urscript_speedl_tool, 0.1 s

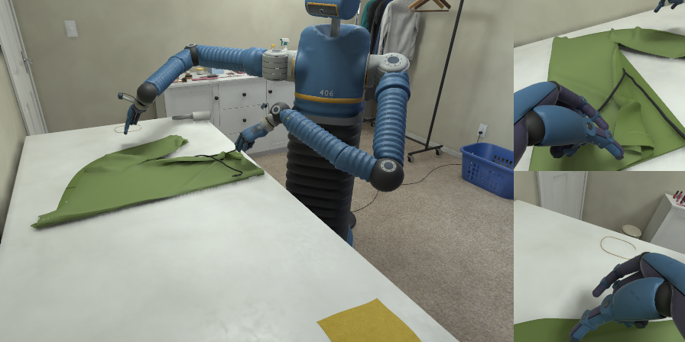R -603 576 1560, -43 88 -19, -33 4 94, 30, tips 16 9 144, 15 74 142, 6 34 79, -9 32 71. L -50 611 1427, -29 86 41, 82 0 57, 10, tips 17 -24 144, 15 -64 142, 6 -34 81, -9 -31 70. Camera 682, 0 45 89, 100 -1 0

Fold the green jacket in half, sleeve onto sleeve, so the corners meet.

speedl(in_tool([0.108, -0.147, 0.093, -0.21, -0.22, 0.31]), a=5) # right
rq_move(188) # right
set_thumb([0.000, 0.000, 0.000]) # right
set_index([0.000, 0.000, 0.000]) # right
set_middle([0.000, 0.000, 0.000]) # right
set_ring([0.000, 0.000, 0.000]) # right
speedl(in_tool([0.000, 0.000, 0.000, 0.00, 0.00, 0.00]), a=5) # left
rq_move(234) # left
set_thumb([0.000, 0.000, 0.000]) # left
set_index([0.000, 0.000, 0.000]) # left
set_middle([0.000, 0.000, 0.000]) # left
set_ring([0.000, 0.000, 0.000]) # left
